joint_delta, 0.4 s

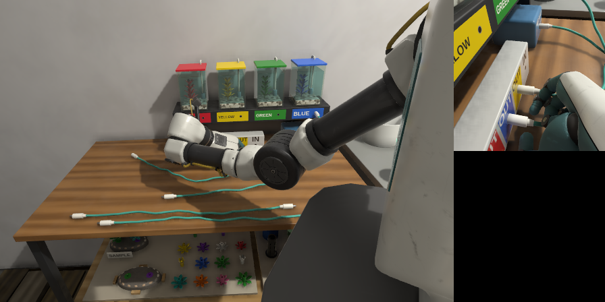R joints 41 3 46 -44 -103 161, 521 -423 24, 28 -54 -80, -89 -45 -1, 13, tips 16 26 107, 18 65 108, 6 44 68, -10 41 60, -22 40 54. Torso joints 337. Base. Camera 94 255 466, 47 -74 -48, -85 -52 -4

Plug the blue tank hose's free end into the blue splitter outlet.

R445487571451527467495t501504499i500499500m500499506r500499510l501498503 B500500500
